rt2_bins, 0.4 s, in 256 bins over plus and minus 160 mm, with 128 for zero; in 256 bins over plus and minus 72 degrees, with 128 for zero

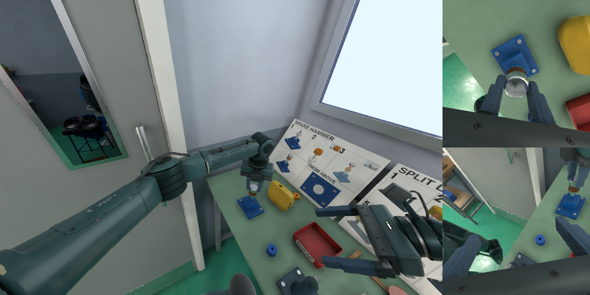R 312 -204 243, 20 82 -54, 95 -29 -9, 110. L 533 -74 131, 1 -1 -100, -16 -99 0, 33. Base. Camera 117 10 589, 83 9 -55, 11 -99 0

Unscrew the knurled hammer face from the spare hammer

0 128 128 128 128 128 128 0 128 128 128 127 129 207 203 128 128 128
